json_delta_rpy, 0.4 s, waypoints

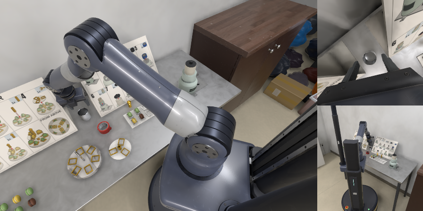R 665 -120 105, 13 -21 -97, -82 -57 1, 68. Base. Camera 123 243 747, 20 -58 -79, -96 -29 -2

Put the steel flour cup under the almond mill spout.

{"arm": {"position": {"x": 9.7, "y": -0.3, "z": -26.4}, "rotation": {"roll": -0.2, "pitch": -0.6, "yaw": 0.3}}}
